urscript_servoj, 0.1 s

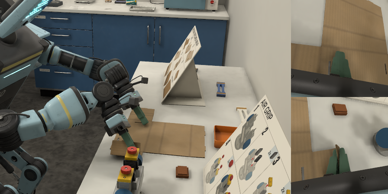R joints 112 24 -68 79 -148 89 28, 742 -204 40, 64 -27 -72, 14 -88 45, 3. L joints 105 18 -63 86 -140 77 65, 700 43 19, 63 -20 -75, 0 -97 25, 0. Torso joints 257. Base. Camera 1057 -1150 640, -26 88 -39, 95 30 2
servoj([1.9563, 0.4220, -1.1856, 1.3850, -2.5774, 1.5448, 0.4943]) # right
rq_move(249) # right
servoj([1.8406, 0.3083, -1.1002, 1.5057, -2.4401, 1.3370, 1.1262]) # left
rq_move(255) # left
set_torso([0.257])
set_base([0.000, 0.000, 0.0000])

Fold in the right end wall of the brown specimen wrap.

servoj([1.9826, 0.3752, -1.2557, 1.3769, -2.6212, 1.5800, 0.4969]) # right
rq_move(248) # right
servoj([1.8347, 0.3037, -1.1033, 1.4925, -2.4347, 1.3283, 1.1215]) # left
set_base([0.000, 0.000, 0.0006])
